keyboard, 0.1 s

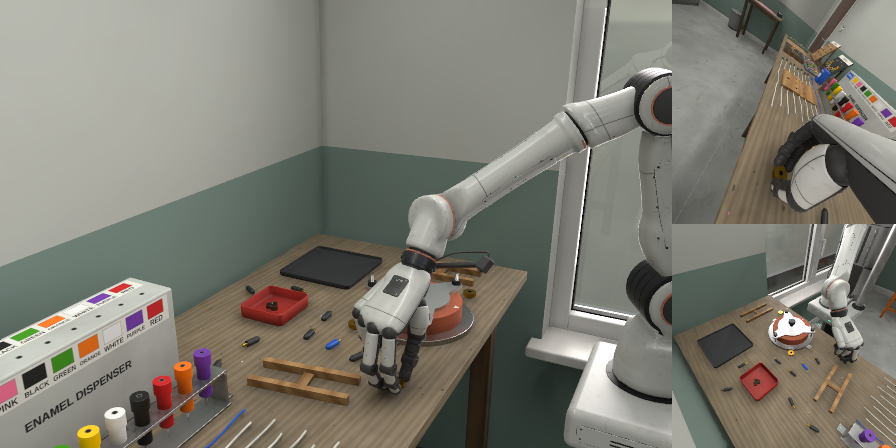R 101 624 976, 1 100 -1, -70 0 -71, 20, tips 21 47 176, 33 87 178, 9 89 178, -14 60 80, -31 60 73. Base. Camera 648, 0 33 95, 100 1 0

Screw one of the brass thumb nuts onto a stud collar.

> d2 r9 w8 q1 x15 thumb 0 1 -1 ring -1 1 0
